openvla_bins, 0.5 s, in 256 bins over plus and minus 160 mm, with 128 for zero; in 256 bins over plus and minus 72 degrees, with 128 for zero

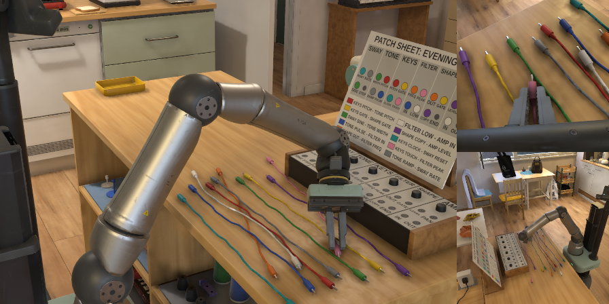R 223 187 1263, -2 92 -38, -100 -1 2, 11. Base. Camera 677, 0 -92 -39

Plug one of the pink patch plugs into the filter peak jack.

133 79 118 147 142 122 0 128 128 128
